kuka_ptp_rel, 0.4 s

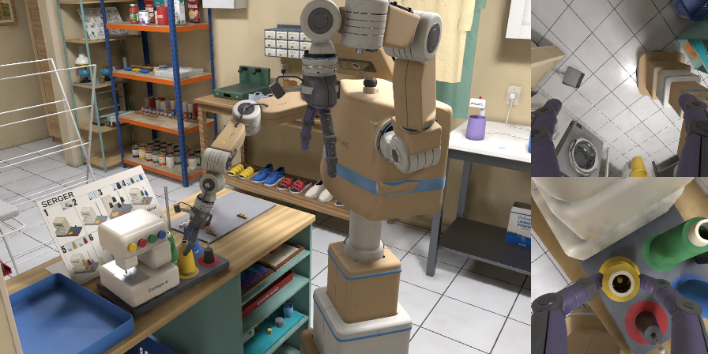R joints 85 5 -120 61 -48 -13 -120, 555 -140 121, 42 0 -91, 0 -100 0, 33, tips 0 -23 145, 0 26 147. L joints 168 14 145 70 57 95 -70, 328 463 613, 0 0 -100, 0 -100 0, 126, tips 0 75 146, 0 -74 147. Torso joints 605. Base. Camera 609 1259 906, -21 -91 -37, -97 23 -2

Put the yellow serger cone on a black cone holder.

R: PTP_REL {A1 -0.37, A2 -0.15, A3 -0.18, A4 -0.63, A5 0.37, A6 0.15, A7 -0.31}
R: GRIP(40.1)
R: SET_thumb({thumb_x 0.0, thumb_y -31.9, thumb_z 12.1})
R: SET_index({index_x 0.0, index_y 46.0, index_z 21.6})
L: PTP_REL {A1 -0.08, A2 0.02, A3 0.13, A4 -0.09, A5 -0.10, A6 0.05, A7 0.01}
